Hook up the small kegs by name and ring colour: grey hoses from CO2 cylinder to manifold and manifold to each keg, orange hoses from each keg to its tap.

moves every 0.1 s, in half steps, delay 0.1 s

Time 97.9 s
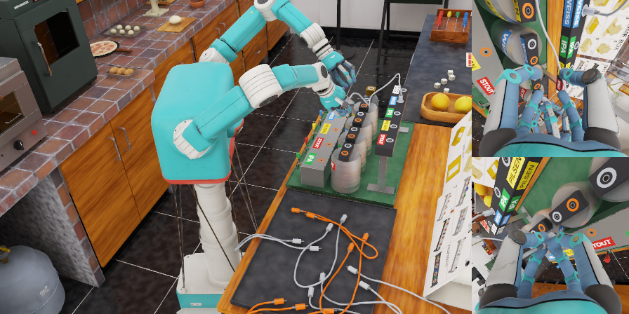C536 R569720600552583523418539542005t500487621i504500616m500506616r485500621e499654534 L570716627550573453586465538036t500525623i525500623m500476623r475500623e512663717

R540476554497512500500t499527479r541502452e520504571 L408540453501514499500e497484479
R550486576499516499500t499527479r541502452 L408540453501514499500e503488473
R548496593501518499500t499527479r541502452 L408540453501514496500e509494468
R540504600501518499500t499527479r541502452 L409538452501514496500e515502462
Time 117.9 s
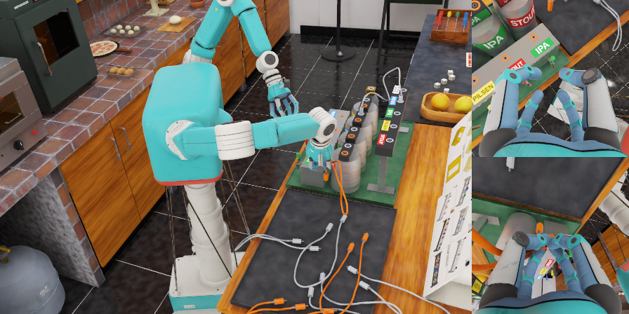C536 R539739548501596528438479576002t500491620i502500617m500506618r482500624e479671497 L520731613526577442464452420036t500525623i525500623m500476623r475500623e479638687

L510494485495504493500
L516490482494502492500
L523486480492502488500e542532534
L529484483492500485500e551544545
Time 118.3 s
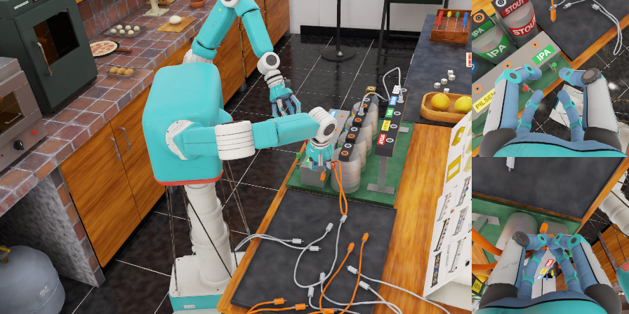C536 R540739548501596528438479576002t500491620i502500617m500506618r482500624e479671497 L522731610529575440461452422036t500525623i525500623m500476623r475500623e483641689

L536482489493498483500e553550549
L544478496495496485500e553558552
L554476508498492485500e550564558
L561478525500488484500e545572561
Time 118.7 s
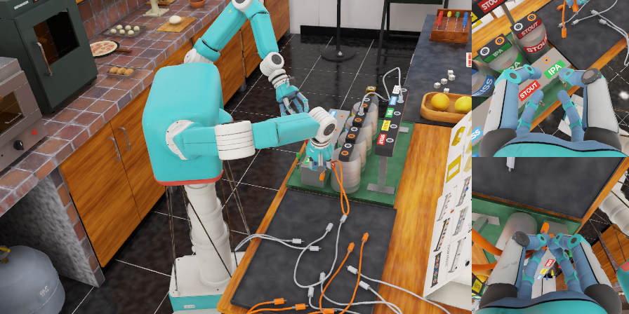C536 R539739548501596528438479576002t500491620i502500617m500506618r482500624e479671497 L532727607538567437456453423036t500525623i525500623m500476623r475500623e497655703

L565480541503486487500e538576566
L567486560508484491500e531580568
L568492577512482495500e522580568
L562502593515484498500e513580567
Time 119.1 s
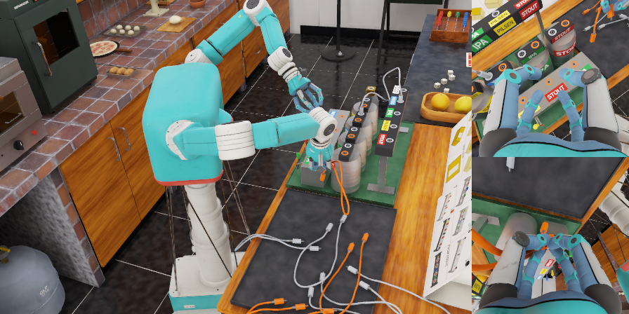C536 R540739548501596528438479576002t500491620i502500617m500506618r482500624e479671497 L547724618550566445461460417036t500525623i525500623m500476623r475500623e504672718

L554510604520486502500e504578565
L545516612520486507500e495572563
L534520616520488510500e489566557
L522522613521492513500e485558551
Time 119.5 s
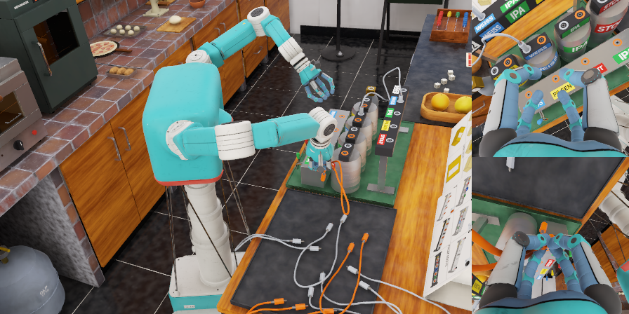C536 R540739548501596528438479576002t500491620i502500617m500506618r482500624e479671497 L557726638553574458470470410036t500525623i525500623m500476623r475500623e504685728

L512524607519494514500e481552545
L504522597518496513500e481548539
L498520584515498513500e481536534
L494516570512498513500e484524524
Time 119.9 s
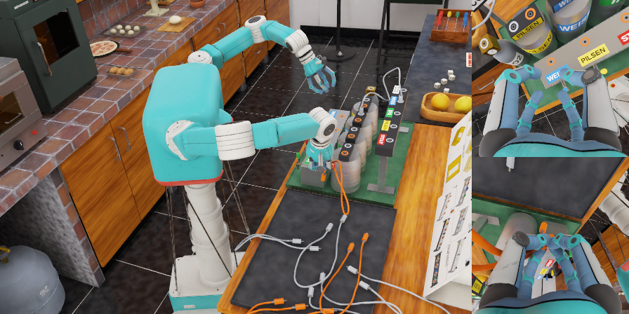C536 R540739548501596528438479576002t500491620i502500617m500506618r482500624e479671497 L561732661547584471476481405036t500525623i525500623m500476623r475500623e499697739

L495512551509500508500e487518518
L495506533506500505500e490516515
L494500516
hold
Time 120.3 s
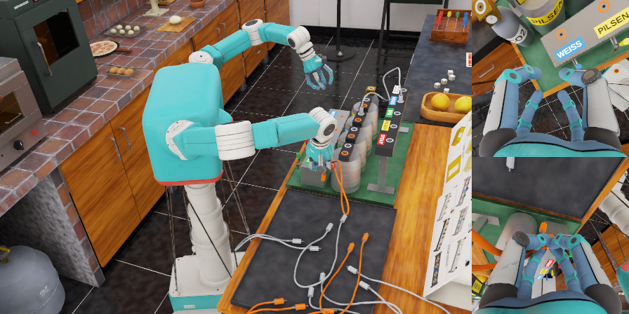C536 R540739548501596528438479576002t500491620i502500617m500506618r482500624e479670497 L560735674540589477478486404036t500525623i525500623m500476623r475500623e496701744

L499498499
hold
hold
hold
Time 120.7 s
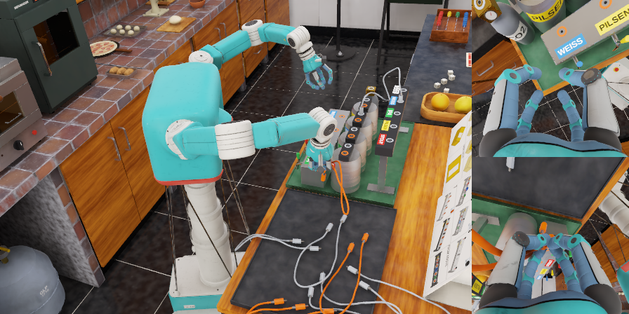C536 R540739548501596528438479576002t500491620i502500617m500506618r482500624e479670497 L560735674540589478478486404036t500525623i525500623m500476623r475500623e496701744

hold
hold
hold
hold
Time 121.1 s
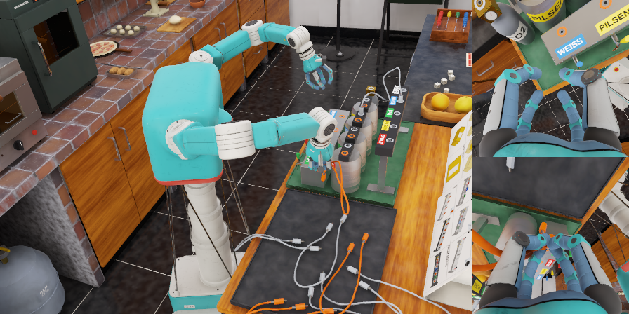C536 R540739548501596528438479576002t500491620i502500617m500506618r482500624e479670497 L560735674540589478478486404036t500525623i525500623m500476623r475500623e496701744

R499494501
R503474518498498496500
R506450535498496490500
R510430552496496486500
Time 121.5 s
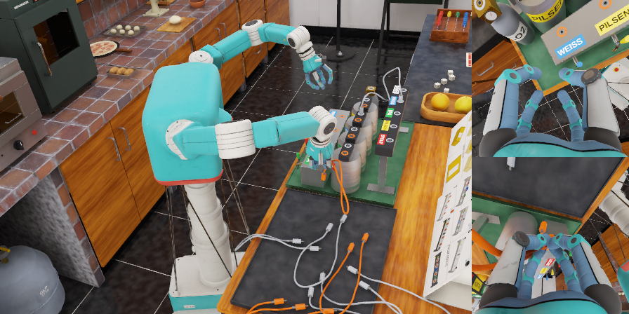C536 R540735551503596527437481575002t500491620i502500617m500507618r482500624e480668498 L560735674540589478478486404036t500525623i525500623m500476623r475500623e496701744

R512422564495494485500
R518430580493492481500
R521448594493492478500
R522474602492492476500
